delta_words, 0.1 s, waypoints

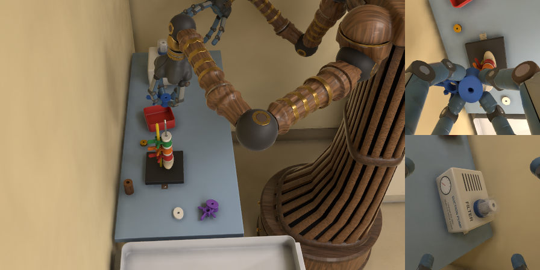R -23 1129 1794, -70 50 -51, -65 -16 74, 195, tips 0 -110 179, 109 0 179, 0 109 179, -109 0 179. L -126 1038 1217, -22 97 1, 80 18 57, 36, tips 0 26 177, 29 3 179, -2 -30 179, -26 0 177. Base. Camera 1328, 0 71 71, 100 0 0

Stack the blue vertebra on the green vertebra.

R right 0t500500500i500500500m500500500r500500500 L left 1 up 4 near 56 tipaway 1 ccw 12 tipright 8 close 14t500496498i489497495m504510496r504500498 B500500500
